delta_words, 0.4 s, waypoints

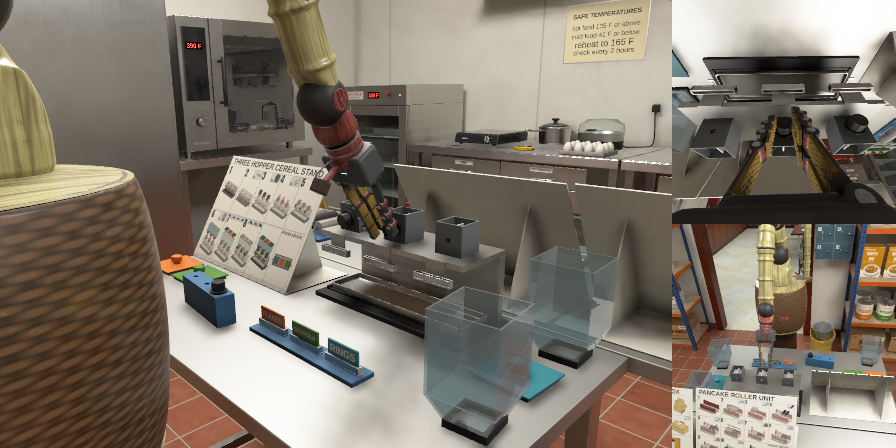R 84 246 961, 38 84 38, -70 0 71, 24. Base. Camera 435, 0 24 97, 100 2 0

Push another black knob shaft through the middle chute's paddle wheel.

R away 1 open 18 B500500500
